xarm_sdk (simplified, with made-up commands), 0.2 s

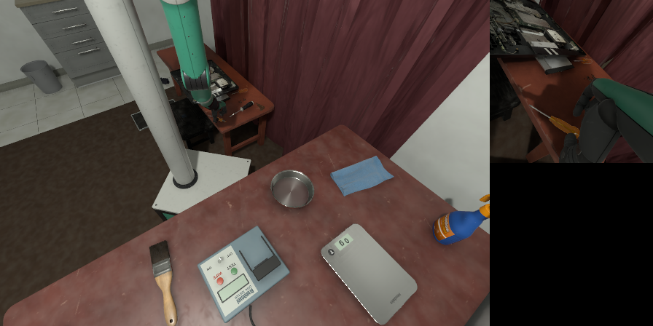R 3 395 22, 0 0 -100, 28 96 0, 22, tips 24 28 133, 25 88 135, 8 55 93. Camera 391 -625 989, -13 58 -81, 98 21 0
arm.set_servo_cartesian([3.1, 395.2, 22.3, -179.7, 0.0, 163.8])
arm.set_gripper_position(161)
arm.move_thumb(23.9, 28.5, 133.0)
arm.move_index(25.0, 88.2, 134.9)
arm.move_middle(8.3, 54.6, 92.9)

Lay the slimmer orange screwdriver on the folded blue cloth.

arm.set_servo_cartesian([3.1, 395.1, 17.5, -179.7, 0.0, 163.8])
arm.move_thumb(24.0, 28.4, 133.0)
arm.move_index(24.7, 87.9, 134.8)
arm.move_middle(8.4, 54.4, 93.3)
